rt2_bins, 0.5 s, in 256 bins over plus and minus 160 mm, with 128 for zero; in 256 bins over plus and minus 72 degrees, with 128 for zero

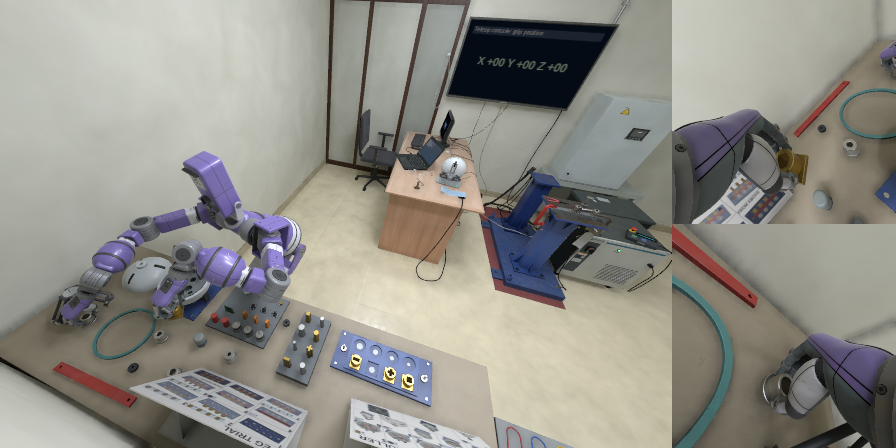R 727 -219 32, -3 -31 -95, 100 -9 0, 29, tips 16 25 124, 24 69 125, 6 69 125, -10 42 58. L 531 204 243, 1 0 -100, -100 0 -1, 28, tips 16 -25 124, 24 -68 125, 6 -68 125, -11 -43 56. Base. Camera 624 868 1000, -66 -40 -63, -56 83 6

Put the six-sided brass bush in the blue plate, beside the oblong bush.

0 130 147 188 128 128 128 219 128 128 128 128 128 128 128 128 128 128 129 127 128 128 128 128 128 128 220 128 128 128 128 128 128 128 128 128 128 128 128 128 128 128
